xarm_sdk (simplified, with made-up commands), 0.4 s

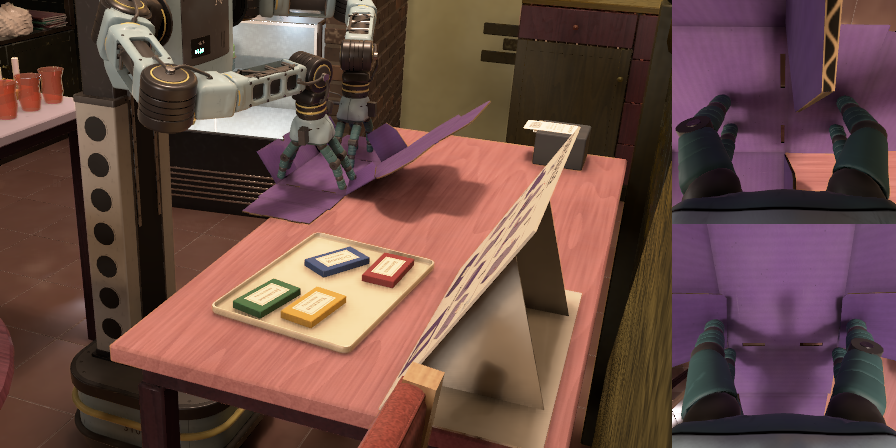R 405 -89 812, -1 20 -98, 100 0 -1, 112, tips 19 -70 130, 19 73 129, -19 66 131, -19 -66 131. L 411 119 795, 1 0 -100, 0 100 0, 110, tips 18 63 131, 19 -63 131, -19 -64 131, -19 63 131. Base. Camera 1004 -1540 1366, -33 86 -39, 93 37 3
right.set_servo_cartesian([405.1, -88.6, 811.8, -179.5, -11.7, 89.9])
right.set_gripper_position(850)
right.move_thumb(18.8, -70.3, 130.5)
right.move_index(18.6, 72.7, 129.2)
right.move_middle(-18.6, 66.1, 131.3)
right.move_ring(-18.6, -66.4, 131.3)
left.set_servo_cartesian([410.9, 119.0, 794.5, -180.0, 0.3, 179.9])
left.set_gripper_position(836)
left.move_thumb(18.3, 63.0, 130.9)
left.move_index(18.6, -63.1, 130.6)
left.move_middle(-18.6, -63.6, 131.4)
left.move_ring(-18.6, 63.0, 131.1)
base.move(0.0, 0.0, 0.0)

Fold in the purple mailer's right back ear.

right.set_servo_cartesian([405.6, -83.7, 806.8, -179.8, -7.1, 90.0])
right.set_gripper_position(701)
right.move_thumb(18.7, -53.0, 131.0)
right.move_index(18.6, 54.7, 131.2)
right.move_middle(-18.6, 51.1, 130.8)
right.move_ring(-18.6, -51.5, 130.8)
left.set_servo_cartesian([411.5, 118.9, 783.0, -180.1, 0.0, 179.8])
left.set_gripper_position(724)
left.move_thumb(17.7, 58.2, 133.1)
left.move_index(18.6, -62.3, 131.0)
left.move_middle(-18.6, -60.3, 132.9)
left.move_ring(-18.6, 56.5, 133.1)
base.move(0.2, -0.1, 0.0)
